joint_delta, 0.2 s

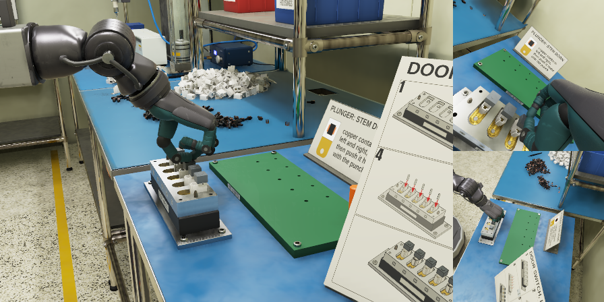R joints 13 91 74 10 -56 -16, 699 -112 78, 0 0 -100, 100 0 0, 0, tips 17 41 102, 20 52 101, 7 33 76, -8 29 69, -17 31 62. Torso joints 584. Base. Camera 504 -839 368, 31 89 -34, 94 -34 -4

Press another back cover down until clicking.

R505509500502491496500t501502500i500499500m500500500r500500499l501500501 B500500500
